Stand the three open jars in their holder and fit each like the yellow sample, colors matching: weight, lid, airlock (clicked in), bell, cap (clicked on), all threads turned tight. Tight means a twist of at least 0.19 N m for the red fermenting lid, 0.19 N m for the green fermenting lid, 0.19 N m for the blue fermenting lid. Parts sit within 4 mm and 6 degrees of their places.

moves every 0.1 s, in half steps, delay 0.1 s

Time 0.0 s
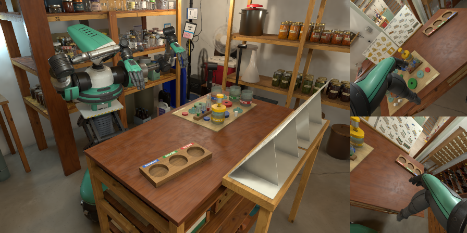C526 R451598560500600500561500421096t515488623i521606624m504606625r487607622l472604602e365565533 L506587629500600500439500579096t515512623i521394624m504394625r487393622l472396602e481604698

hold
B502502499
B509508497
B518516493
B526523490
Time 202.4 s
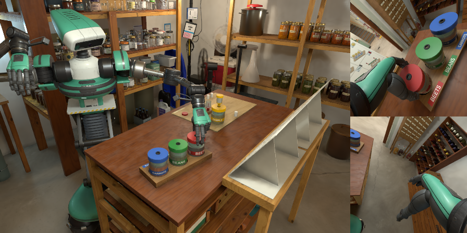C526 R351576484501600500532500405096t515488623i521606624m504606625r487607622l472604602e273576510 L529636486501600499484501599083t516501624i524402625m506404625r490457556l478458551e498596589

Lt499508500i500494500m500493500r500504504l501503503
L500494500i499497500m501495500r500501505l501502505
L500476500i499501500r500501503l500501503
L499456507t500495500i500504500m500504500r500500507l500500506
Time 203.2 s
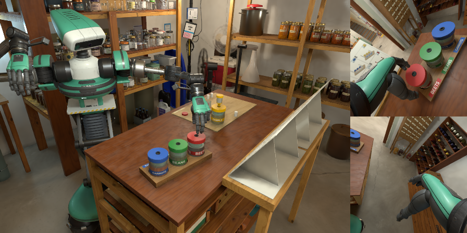C526 R351576484501600500532500405096t515488623i521606624m504606625r487607622l472604602e273576510 L528624494501600499480501598074t515497624i524408625m506408625r490459566l478461560e499592594

L499492610502482501500i500511500m500511500
L501494609502482501500t500494500i500505500m500505500
L503496608502484501500t500499500i500501500
L507496609502484501500t500487499i500505500m500505499r500500499l501500499e460440594
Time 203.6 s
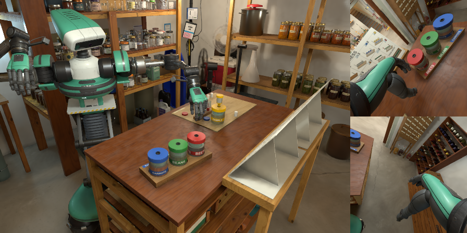C526 R352576484501600500532500405096t515488623i521606624m504606625r487607622l472604602e273576510 L528622517501600500467501595054t515488624i524419625m506419625r490460566l478461560e497581618

L513494608500482503500t500498500i500502500m500502500r500501500l501500500
L515494608500482503500t500489499i500507500m500506499r500500499l500500499
L518494608502482501500t500505500i500499500m500499500r500500501l500500501
L522494606500482500500
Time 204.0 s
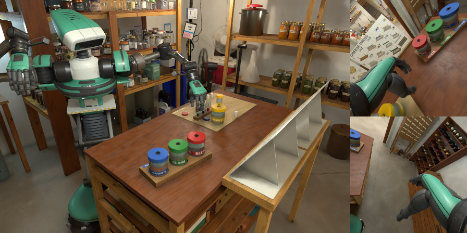C526 R351576484501600500532500405096t515488623i521606624m504606625r487607622l472604602e273576510 L531621541500600500455500589041t515480624i524424626m506423625r490460565l479461559e487568638

L526494604500482500500
L531494605503482500500
L532494603503482500500
L536496601502484501500l500500499
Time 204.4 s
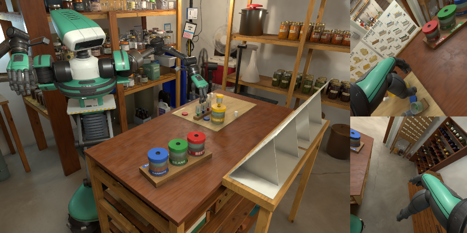C526 R351576484501600500532500405096t515488623i521606624m504606625r487607622l472604602e273576510 L537620564501600500443500582050t515486624i524421625m506421625r490460566l479461560e474562650

L537504597500484500500
L537518591500484500500
L534542579500486500500
L531558564503488500500
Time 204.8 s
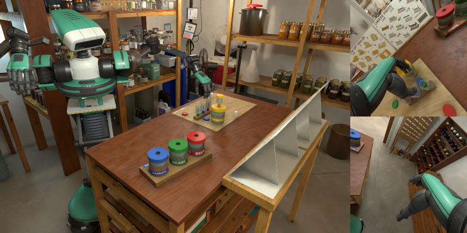C526 R351576484501600500532500405096t515488623i521606624m504606625r487607622l472604602e273576510 L544623585500600499433501575050t515486624i524421625m506421625r490460566l479461559e466563657

L522552543503492500500
L513536526500496500500
L506516512
L500504503
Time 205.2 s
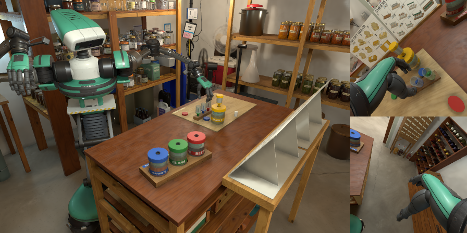C526 R352576484501600500532500405096t515488623i521606624m504606625r487607622l472604602e273576510 L548633594500600499430500571050t515486624i524421625m506421625r490460566l479461559e465566659

hold
hold
L503510503
L505520504
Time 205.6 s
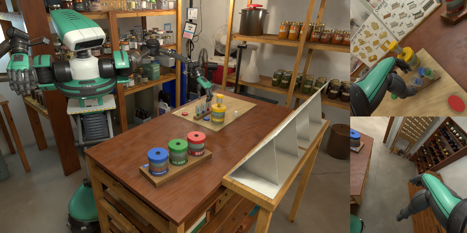C526 R351576484501600500532500405096t515488623i521606624m504606625r487607622l472604602e273576510 L548633594500600500430500571050t515486624i524421625m506421625r490460566l479461559e465566659

L503524503
R500500500 L502524501
L502530501
L500536500t500497500i500503500m500502500
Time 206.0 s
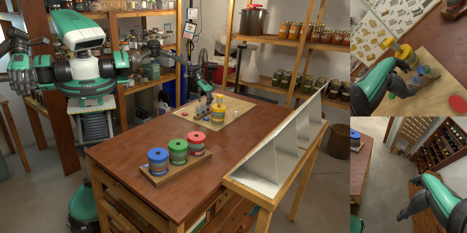C526 R352576484501600500532500405096t515488623i521606624m504606625r487607622l472604602e273576510 L549638594500600500430500571050t515486624i524421625m506421625r490460566l479461559e466568659

L498534499t500495500i500505500m500504500
L500524500t500495500i500505500m500504500
L500510500t500496500i500505500m500504500
Lt500496500i500505500m500504500
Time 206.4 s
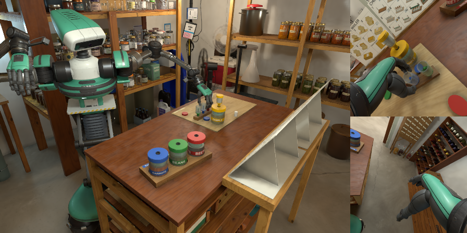C526 R352576484501600500532500405096t515488623i521606624m504606625r487607622l472604602e273576510 L549645594500600500430500571041t515482624i524426625m506425625r490460566l479461559e468569658

Li500505500m500504500
Lt500496500i500505500m500504500
Lt500496500i500505500m500504500
Li500503500m500504500
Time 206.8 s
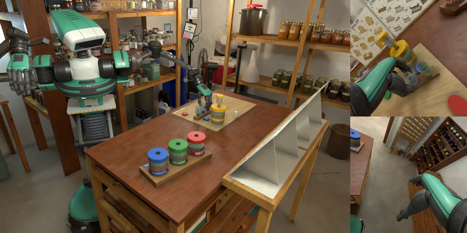C526 R351576484501600500532500405096t515488623i521606624m504606625r487607622l472604602e273576510 L549645594500600500430500571033t515478624i524431626m506429625r490460566l479461559e468569658

Lt500501500i500500499m500504501
Lm500504501
Lt500490498i499506499m500503499r500500499
Lt502473493i498514497m500509496r500500497l500500498
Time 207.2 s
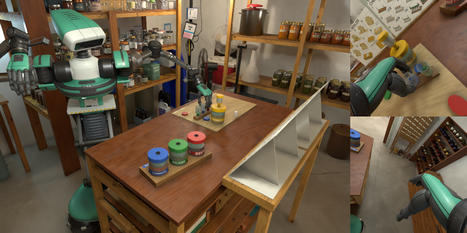C526 R351576484501600500532500405096t515488623i521606624m504606625r487607622l472604602e273576510 L549645594500600500430500571032t515479625i524432625m506434626r490460566l479461559e468569658

Lt502470491i498515496m500510495l501500497
Lt503470490i498516495m499512494r500500497
Lt503469489i498518494m499513494r500500497l501499497
Lt504470489r500500497
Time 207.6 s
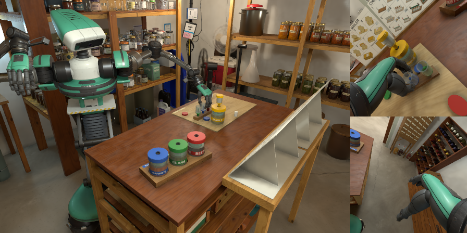C526 R351576484501600500532500405096t515488623i521606624m504606625r487607622l472604602e273576510 L549645594500600500430500571027t515475624i524433625m506434625r490460563l479461557e468569658

Lr500500497l500500498
Lr500500497l500500498
L500496500t504469488i496519494m500513494l500500498
L500482500t504468488m500514494r500499497l500499498
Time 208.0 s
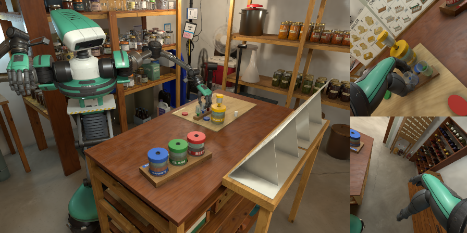C526 R351576484501600500532500405096t515488623i521606624m504606625r487607622l472604602e273576510 L549645594500600500430500571026t515475624i525433625m505434625r490460560l479460554e468569658

L500462500t504467488l500499498
L498446496t504467487i497521493
L495434491t504466486m500515493r499499499l500499499
L491420482t504465486
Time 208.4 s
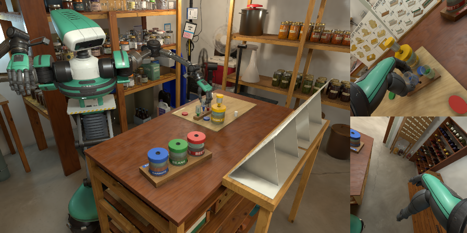C526 R352576484501600500532500405096t515488623i521606624m504606625r487607622l472604602e273576510 L549636594500600500430500571026t515475624i524433626m505434625r490459557l478459551e466567658

L487410471t504464485i497522492m500516493r499499499
L478426448r500498499
L469452431t504463485i497523492
L461476414t504461483i497524491m500517492
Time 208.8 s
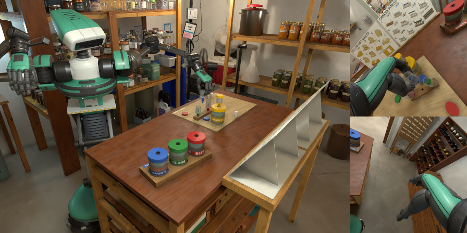C526 R351576484501600500532500405096t515488623i521606624m504606625r487607622l472604602e273576510 L545619585500600500430500571026t515474624i524433626m505434625r490457556l478458551e465562658

L456488405t505460482m500518492
L456494402t505459481i495524490
L456494402e536490465
L454494404
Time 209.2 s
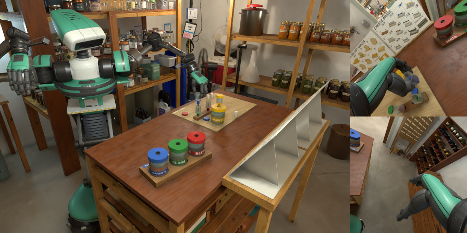C526 R351576484501600500532500405096t515488623i521606624m504606625r487607622l472604602e273576510 L536616565500600500430500571026t514474624i524433625m505434625r490457556l478458551e470556652

L454494404500502500500
L454494404
L456494405
L456494405
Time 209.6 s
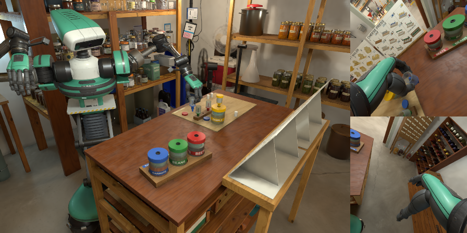C526 R351576484501600500532500405096t515488623i521606624m504606625r487607622l472604602e273576510 L527615546500600501430500571026t514474624i523433625m505434625r490457556l478458551e479556642

L457492403
L457492403
L457492403
L459494405
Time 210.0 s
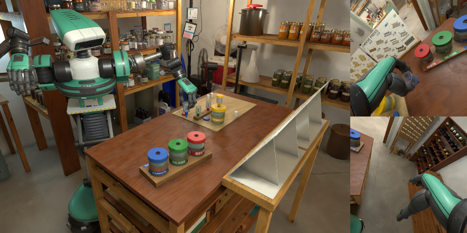C526 R351576484501600500532500405096t515488623i521606624m504606625r487607622l472604602e273576510 L517613522500600501430500571026t514474624i523433625m505434625r490457556l478458551e492566627

L459494405497500500500e531646376
L459494405e508614367
L454488401e492572367
L451492401e482544377
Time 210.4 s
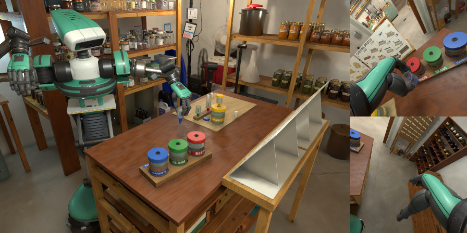C526 R352576484501600500532500405096t515488623i521606624m504606625r487607622l472604602e273576510 L508612501500600500430500571026t514474624i523433625m505434625r490457556l478458551e499594601

L451492401
L453494403
L456494402
L457494403
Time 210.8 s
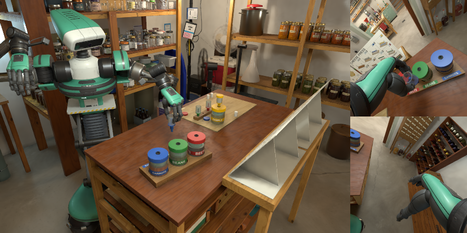C526 R351576484501600500532500405096t515488623i521606624m504606625r487607622l472604602e273576510 L498610479500600501430500572026t514474624i523433625m505434625r490457556l478458551e494601575

L457496403
L458504406
L460512416
L471520438
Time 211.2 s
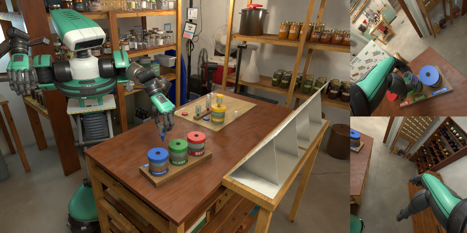C526 R351576484501600500532500405096t515488623i521606624m504606625r487607622l472604602e273576510 L488610459500600501430500572026t514474624i523433625m505434625r490457556l478458551e483599555

L485522462
L495516483
L500506497499502502500
hold
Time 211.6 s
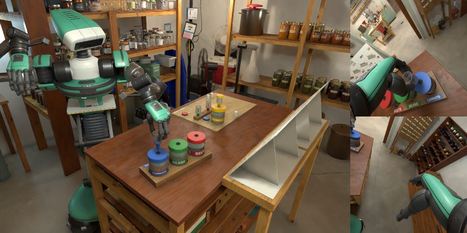C526 R351576484501600500532500405096t515488623i521606624m504606625r487607622l472604602e273576510 L485613451501600500430500572026t514474624i523433625m505434625r490457556l478458551e477598548

hold
hold
L501502498496498505500
L503506497494498508500t505460482i498526490
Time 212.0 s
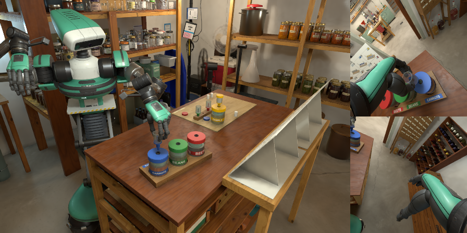C526 R351576484501600500532500405096t515488623i521606624m504606625r487607622l472604602e273576510 L485613451500600500431500572026t514474624i523433625m505434625r490457556l478458551e477599548

L504510498495500506500
L503512500
L500512500499500502500
L497510500
